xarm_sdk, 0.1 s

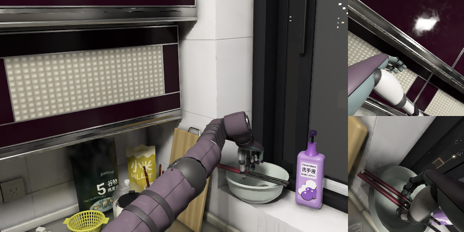R 321 -968 106, 0 -2 -100, 31 -95 2, 30, tips 15 18 139, 23 63 140, 6 62 140, -9 33 65, -22 33 58. L 423 43 563, 53 -84 -12, -81 -46 -38, 114, tips 15 24 137, 21 -109 141, 4 -109 141, -13 -110 136, -28 -111 118. Camera -452 -84 644, 78 -57 -26, -60 -80 -5
right.set_servo_cartesian([321.3, -967.6, 106.0, 178.8, 0.3, 18.3])
right.set_gripper_position(223)
right.move_thumb(15.3, 17.6, 139.2)
right.move_index(23.2, 62.5, 140.4)
right.move_middle(6.2, 62.5, 140.5)
right.move_ring(-8.8, 33.3, 65.3)
right.move_little(-22.4, 32.8, 58.5)
left.set_servo_cartesian([423.2, 42.6, 563.0, -107.7, -66.8, -131.2])
left.set_gripper_position(850)
left.move_thumb(15.0, 24.4, 137.4)
left.move_index(21.1, -109.3, 140.6)
left.move_middle(4.0, -109.3, 140.5)
left.move_ring(-12.5, -110.0, 135.9)
left.move_little(-28.0, -111.1, 118.1)

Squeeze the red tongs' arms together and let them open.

right.set_servo_cartesian([321.6, -967.6, 128.7, 178.8, 0.3, 18.3])
right.set_gripper_position(196)
right.move_thumb(15.5, 19.9, 138.8)
right.move_index(22.9, 60.5, 139.8)
right.move_middle(6.2, 61.7, 140.3)
right.move_ring(-8.8, 33.3, 65.2)
right.move_little(-22.4, 32.8, 58.4)
left.set_servo_cartesian([423.3, 42.7, 563.1, -107.5, -66.9, -131.4])
